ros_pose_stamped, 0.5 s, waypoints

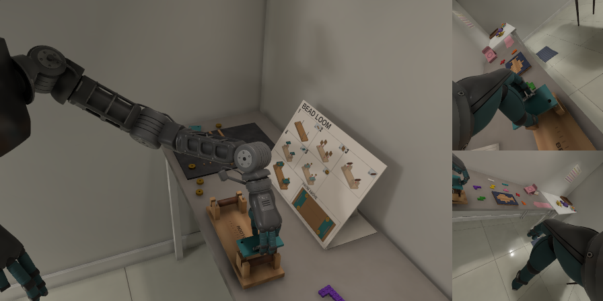R 432 -155 298, 0 0 -100, 100 0 0, 96, tips 15 -12 123, 24 105 124, 6 106 125, -10 40 66. L 691 300 120, 0 2 -100, -77 63 2, 49, tips 14 -11 125, 23 -75 126, 6 -75 126, -10 -43 56. Base. Camera 971 -333 866, -43 71 -56, 85 52 0
right_pose: {position: {x: 0.4325, y: -0.1547, z: 0.2976}, orientation: {x: 0.707, y: 0.707, z: 0.000, w: 0.000}}
right_gripper: {position: 0.0960}
right_thumb: {thumb_x: 0.0150, thumb_y: -0.0123, thumb_z: 0.1230}
right_index: {index_x: 0.0237, index_y: 0.1054, index_z: 0.1243}
right_middle: {middle_x: 0.0061, middle_y: 0.1063, middle_z: 0.1253}
right_ring: {ring_x: -0.0102, ring_y: 0.0400, ring_z: 0.0664}
left_pose: {position: {x: 0.6912, y: 0.2996, z: 0.1199}, orientation: {x: -0.429, y: 0.903, z: 0.012, w: 0.004}}
left_gripper: {position: 0.0487}
left_thumb: {thumb_x: 0.0142, thumb_y: -0.0112, thumb_z: 0.1245}
left_index: {index_x: 0.0234, index_y: -0.0749, index_z: 0.1256}
left_middle: {middle_x: 0.0061, middle_y: -0.0748, middle_z: 0.1256}
left_ring: {ring_x: -0.0100, ring_y: -0.0433, ring_z: 0.0555}
base: {forward: 0.0000, left: 0.0000, turn_left: 0.000}

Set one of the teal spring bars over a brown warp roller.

right_thumb: {thumb_x: 0.0149, thumb_y: -0.0120, thumb_z: 0.1231}
right_index: {index_x: 0.0231, index_y: 0.1056, index_z: 0.1243}
right_middle: {middle_x: 0.0059, middle_y: 0.1063, middle_z: 0.1253}
right_ring: {ring_x: -0.0102, ring_y: 0.0400, ring_z: 0.0663}
left_pose: {position: {x: 0.6935, y: 0.2974, z: 0.1113}, orientation: {x: -0.429, y: 0.903, z: 0.009, w: -0.013}}
left_gripper: {position: 0.0341}
left_thumb: {thumb_x: 0.0157, thumb_y: -0.0309, thumb_z: 0.1224}
left_index: {index_x: 0.0227, index_y: -0.0653, index_z: 0.1235}
left_middle: {middle_x: 0.0055, middle_y: -0.0660, middle_z: 0.1233}
left_ring: {ring_x: -0.0100, ring_y: -0.0433, ring_z: 0.0556}
